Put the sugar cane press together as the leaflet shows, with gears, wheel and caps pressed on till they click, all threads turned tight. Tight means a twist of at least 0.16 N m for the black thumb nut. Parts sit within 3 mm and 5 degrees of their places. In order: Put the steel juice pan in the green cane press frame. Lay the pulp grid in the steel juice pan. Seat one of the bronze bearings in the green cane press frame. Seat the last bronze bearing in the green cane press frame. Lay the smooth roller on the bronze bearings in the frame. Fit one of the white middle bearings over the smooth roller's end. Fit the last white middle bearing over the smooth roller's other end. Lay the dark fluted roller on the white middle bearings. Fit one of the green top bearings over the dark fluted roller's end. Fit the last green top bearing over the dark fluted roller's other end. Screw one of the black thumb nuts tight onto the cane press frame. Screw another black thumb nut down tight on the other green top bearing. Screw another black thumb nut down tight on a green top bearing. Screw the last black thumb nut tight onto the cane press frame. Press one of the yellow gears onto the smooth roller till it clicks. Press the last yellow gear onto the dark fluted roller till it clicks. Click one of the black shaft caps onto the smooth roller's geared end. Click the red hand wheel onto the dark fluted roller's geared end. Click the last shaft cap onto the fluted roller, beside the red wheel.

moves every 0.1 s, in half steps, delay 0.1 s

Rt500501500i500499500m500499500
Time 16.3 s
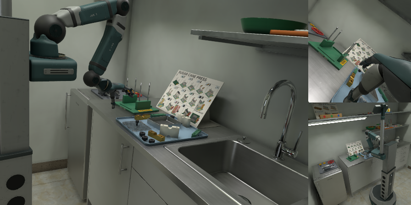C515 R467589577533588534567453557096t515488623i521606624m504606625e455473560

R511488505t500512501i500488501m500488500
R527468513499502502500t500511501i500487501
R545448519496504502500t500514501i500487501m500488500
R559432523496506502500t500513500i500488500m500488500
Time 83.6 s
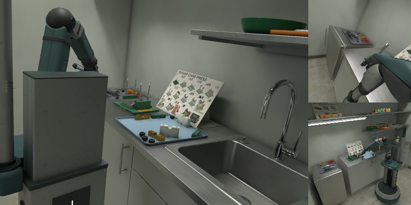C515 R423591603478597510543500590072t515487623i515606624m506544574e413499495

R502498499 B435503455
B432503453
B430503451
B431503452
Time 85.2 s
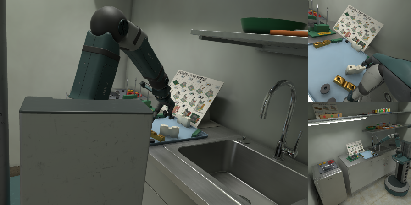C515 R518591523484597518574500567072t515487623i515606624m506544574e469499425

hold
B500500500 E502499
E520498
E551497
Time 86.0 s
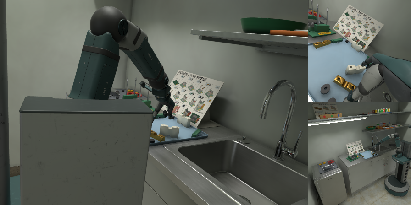C515 R518591523484597518574500567072t515487623i515606624m506544574e469499425

E576496
hold
hold
hold
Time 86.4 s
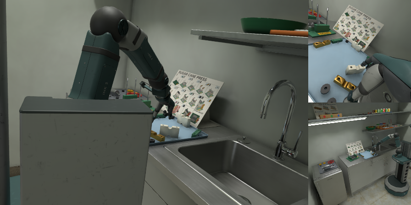C515 R518591523484597518574500567072t515487623i515606624m506544574e469499425

hold
hold
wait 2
R501518502t500512502i499489502
R499534504
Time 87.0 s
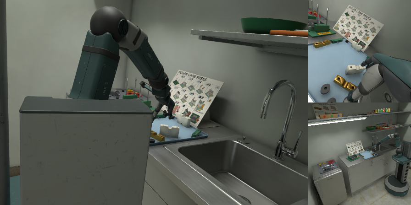C515 R518591523484597518574500567072t515488623i515605624m506544574e469499425

R500538506t500514501i500487501
R501528504500500500500t500510500i500489500
R500516500t500509500i500490500
Rt500510500i500489500
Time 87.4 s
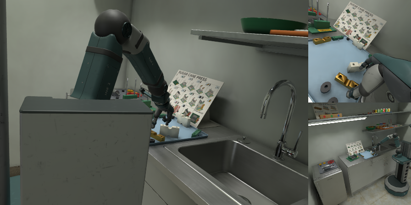C515 R518598524484597518574500567047t515504625i515588626m506544574e471500428

Rt500511500i500490500
Rt500509500i500490500
Rt500508500i500495500
Rt500499499i500497499
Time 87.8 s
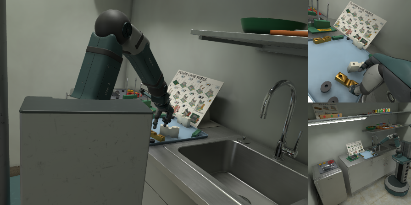C515 R518598524484597518574500567029t515515625i515576626m506544574e471500429

Rt500506499i501490499m500500498
Rt500500499i500497500m500500499
R501504502t501508499i501492499m500500499
R496524506500498500500t500501500i500504500m500500501
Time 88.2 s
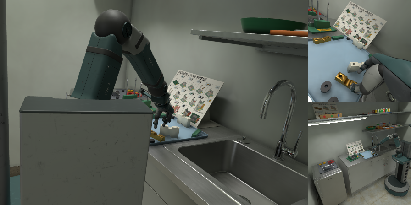C515 R518598524484597518574500567023t515519624i515570625m506543573e471500429

R491544510
R489550510500498500500
R491546510500498500500
R492542507500498500500
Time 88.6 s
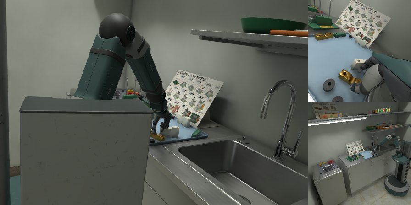C515 R517607526483597518573500568023t515520624i516573625m506543574e473502433

R494534506500498500500
R495520504
R498506501
hold
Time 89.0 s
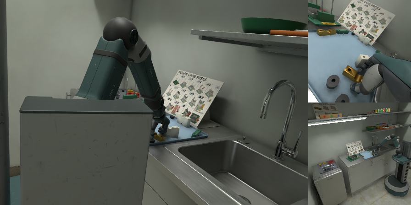C515 R516613527483597517572500569023t515520624i516574625m506543574e475504438

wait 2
R500500500t500511500i500489500
hold
Rt500511500i500489500
Rt500507500i500492500
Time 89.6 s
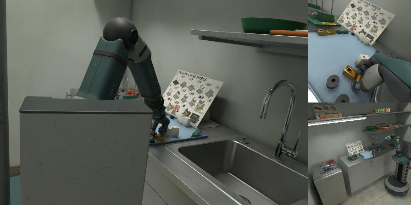C515 R516613527483597518572500569011t515529624i516565625m506543574e475504438

Rt501505498i501495498m500500499
Rt502515495i503485494m500500497
Rt503525490i505476489
Ri504477490m500500497
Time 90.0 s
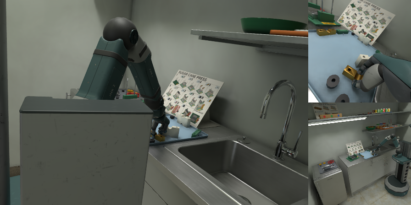C515 R516613527483597517572500569007t516530624i517562625m506544572e475504438

Rt502526490i500475489m500500497
Rt506524491i492476489m500500497
R500490500t510523491i496475488m500500497
R500474500t512523491m500500497
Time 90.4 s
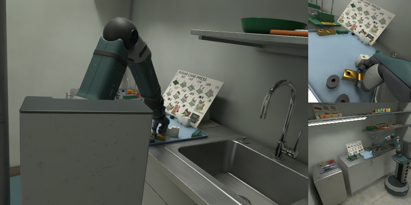C515 R516613527483597517572500569005t510533623i520562625m506544569e475504438

R495450504500498500500
R486426507500496500500t509525490i502475489m500500497
R468414518500492500500
R448420532500486500500
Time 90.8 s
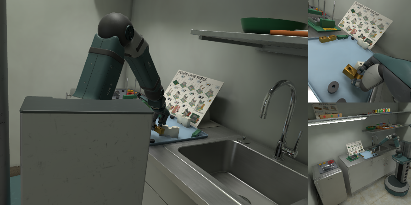C515 R514601528483597517571500570007t519531624i516561625m506544565e472502433

R432450548500482500500t500526490i504476490m500501498
R428490565500482500500
R441524577500484500500
R458544583500488500500t504525490i492474487
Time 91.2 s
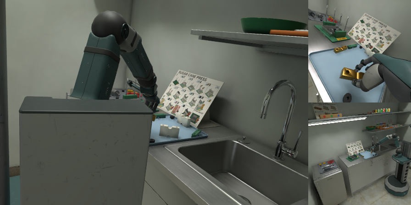C515 R501594539481597515562500579004t513533623i530559625m506545563e468501432

R472550580500490500500t511523491i489475487
R481548571502494499500t515522491i492474486
R489538557503496501500t516524490i499475488
R493528541i501476489
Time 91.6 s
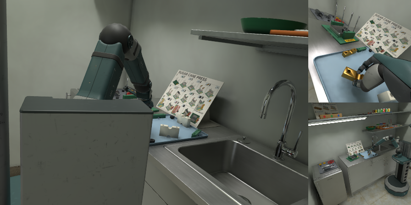C515 R496604555480597513556500583007t516530624i517561625m506545563e471508448

R494518525502498499500t504527489i504478491
Rt498526490
R499500503i501475489
hold
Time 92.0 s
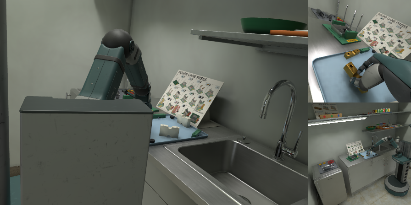C515 R495607560480597513555500583007t524531624i518562625m506545563e472512454

hold
Rt497525490i504476489
hold
hold
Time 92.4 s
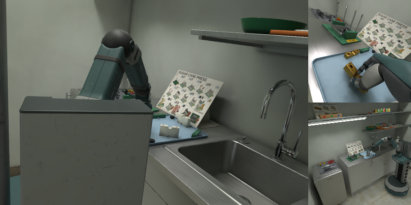C515 R495607560480597514555500583007t522531624i523562626m506545563e472512454

Ri494473487
R502500499499498498500t509524490i491474486
R502504499499494496500t513523490
R501510497496492495500t513525490i501475489
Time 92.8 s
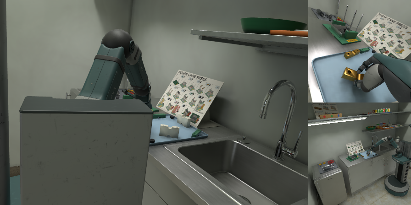C515 R495608560481597513554500584007t514531624i518561625m506545563e472512454

R501512497495492493500i503477490
R501512497495490493500t502526490
R501510497497490492500t498525490
R501510497498492494500
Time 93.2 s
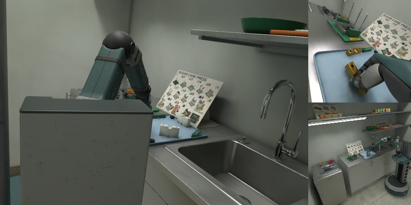C515 R495611559485598509549500587006t525532624i516561625m506545563e472513455

R501512497499496496500t496525490
R500510500499498498500
hold
Rt496525491i505476490
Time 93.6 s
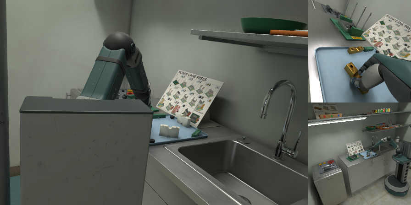C515 R496613559487599508546499589006t523532624i515561625m506545563e472514456

hold
hold
Rt496525490
hold
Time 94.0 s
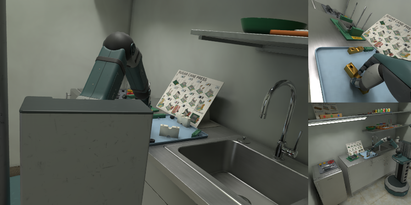C515 R496613559487599508546499589007t522531624i515561625m506545563e472514456

hold
R500502500t497513496i502487496
Rt501500500i500499500
Rt501498500i500502500
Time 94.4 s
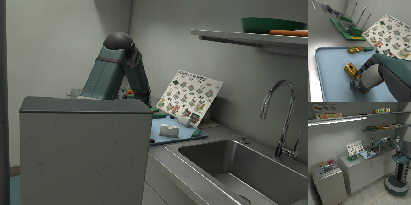C515 R496613559487599508546499589007t521531624i515562625m506545563e472514456

Rt501496500i500504500
Rt498489500i500511500m500500502
Rt495488500i500512500m500497504
Rt493488500i500507500m500499509
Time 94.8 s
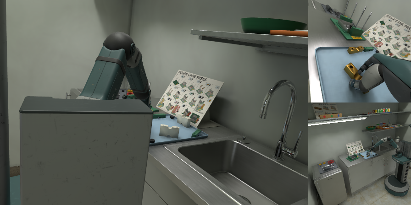C515 R496613559487599507546499589017t521524624i515569625m506544564e472514456

Rt493492500m500499507
Rt494495499m500501506
Rt495497499m500501503
Rt496499500m500501502
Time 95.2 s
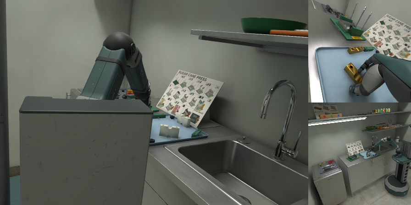C515 R496613559487599507546500589028t514515624i515574625m506543572e472514456

Rt498501500
R504486499t499502501m500500501
R509458495500502500500t500502501
R529444481501508502500t502503500
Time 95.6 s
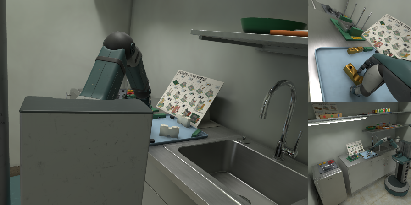C515 R496611559487599507546500589028t512516624i515574625m506544574e472513456

R558450462503516503500t503503500
R579464448503522503500
R588474438503526503500
R588480432504528505500
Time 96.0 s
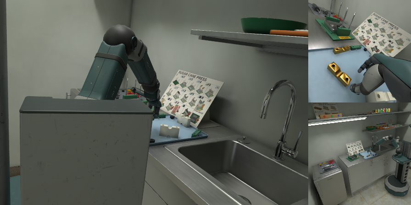C515 R509601550486598511557499582025t514519624i515574625m506544574e474509448

R587482428504528505500
R587482424503528503500
R583480419503528503500
R578480416503528503500
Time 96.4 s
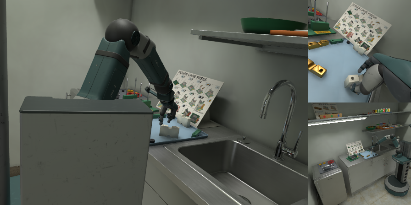C515 R527597535486597518573498568025t515519624i515574625m506544574e476505439

R575480413503528503500
R574480409505528502500
R572482406505530502500
R570484405505530502500
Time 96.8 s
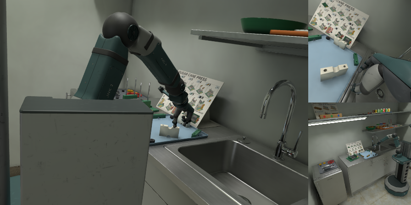C515 R541593517488596524586498551025t515519624i515574625m506544574e476501429

R568486405505530502500
R567486403505530502500
R566490401505532502500
R566494401505532502500
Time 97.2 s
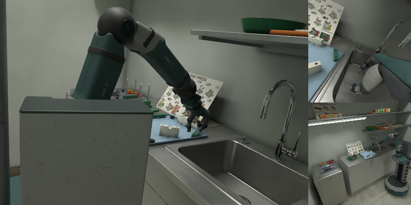C515 R555590498492595531595498530025t515519624i515574625m506544574e474499421

R564498400507532502500
R562498396506532500500
R557500394506532500500
R555500395506532500500
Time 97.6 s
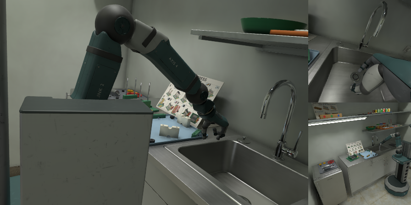C515 R568589478499593537600498507025t515519624i515574625m506544574e473498416

R550502392507534502500
R545500390506534500500
R539500390506532500500
R533502397506530498500
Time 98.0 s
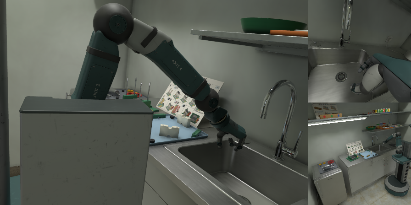C515 R578589457508591542598499483025t515519624i515574625m506544574e473498412

R526502408504526499500
R518500426504520499500
R511500443502516499500
R507500461502510499500
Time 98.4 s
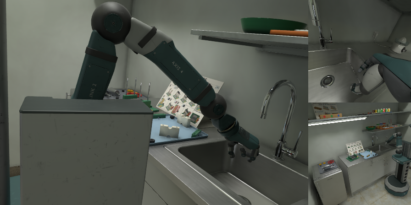C515 R582589440516589543594500466025t515519624i515574625m506544574e473498410

R505500479
hold
hold
hold
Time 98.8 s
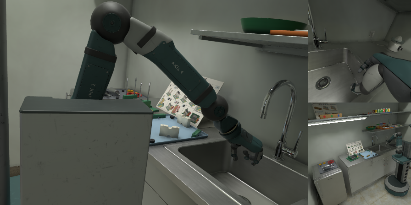C515 R583589437517589543593500463025t515519624i515574625m506544574e472497409

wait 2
Ri500502501m500500501
Rt500493502i501510502m499501512
Rt500482501i503520501m498509532
Rt500473499i503523499m497538546
Rt501476497i505521497m498559538
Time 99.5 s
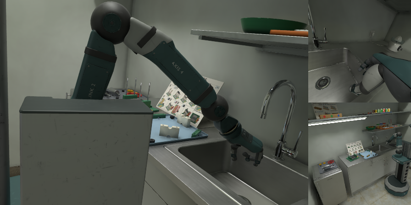C515 R583589437517589543593500463037t515512626i516584627m506544588e472497409

Ri504513497m500545520
Rm501527503
Rm501512499
Ri500501500
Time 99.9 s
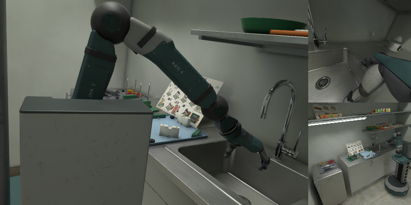C515 R583589437517589543593500463096t515489623i521605624m504598626e472497409

Rt500499500m500505500
hold
hold
hold
B504500503
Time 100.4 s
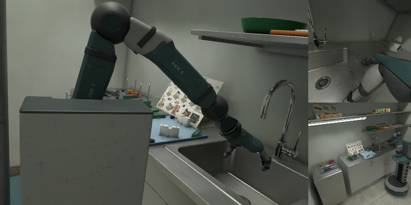C515 R583589437517589543593500463096t515488623i521606624m504607625e472497409

B512500507
B521500513
B529500518
B536501523
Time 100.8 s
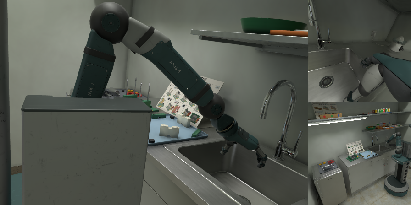C515 R581589443516589543594500465096t515488623i521606624m504607625e471497414

R498500501 B544501527
B551501530
R499500502 B557502534
B561502538
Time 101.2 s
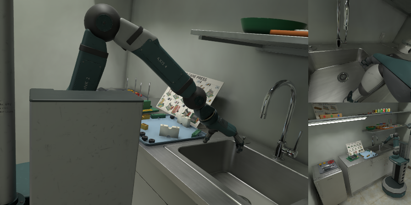C515 R570589469513589544596500472096t515488623i521606624m504607625e462497431

B566502539
B568503540
B570503543
B572503542
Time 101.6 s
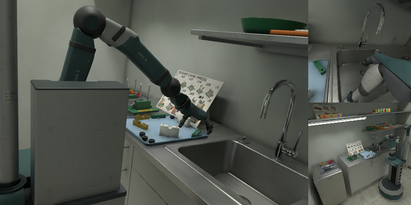C515 R549589507508589546599500484096t515488623i521606624m504607625e447497456

B572503542
B570503542
B568503541
B565503538
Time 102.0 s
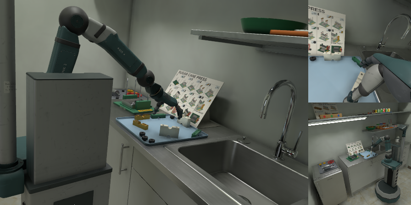C515 R522589545502589546600500496096t515488623i521606624m504607625e427497481

B561502535
B555502532
B549502530
B542501525
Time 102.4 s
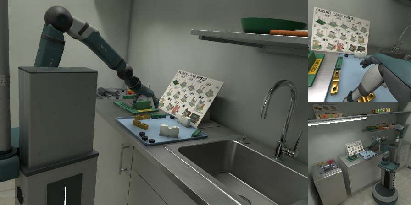C515 R494589574497589546600500507096t515488623i521606624m504607625e407497501

B535501519
B527501516
R502500498 B518501511
B509500505
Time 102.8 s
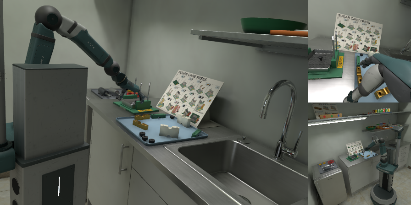C515 R476589591494589546599500514096t515488623i521606624m504607625e394497512

hold
hold
hold
hold
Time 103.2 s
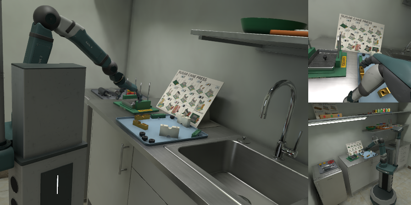C515 R474589592493589546599500514096t515488623i521606624m504607625e392497513

R500500500500500500500 B500500500
hold
hold
hold
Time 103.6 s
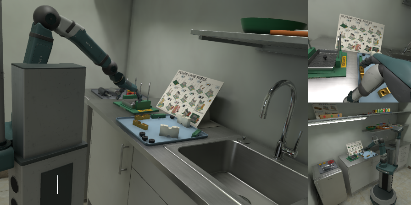C515 R474589592493589546599500514096t515488623i521606624m504607625e392497513

hold
B500500499
B503500495
B508500486
B514500476
R500500500 B519499465
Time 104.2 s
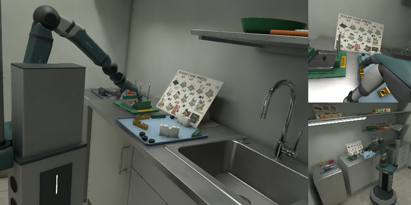C515 R475589592494589546599500513096t515488623i521606624m504607625e391498514

B525499456
B530499447
B534498440
R500500500 B537498432
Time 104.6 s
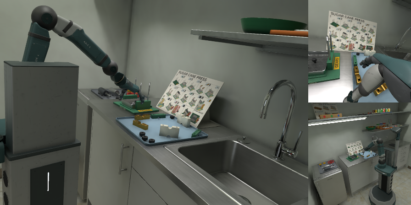C515 R479589588500589546600500501096t515488623i521606624m504607625e387498521

R502500498 B541497428
B544497424
B546496421
B547496418
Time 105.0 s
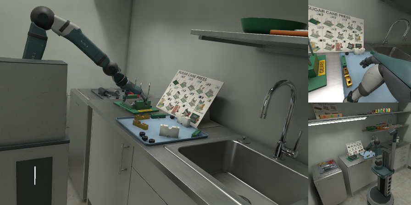C515 R485589580510589545598500480096t515488623i521606624m504607625e380498534

B547496418
B547496420
B546496421
B544496424
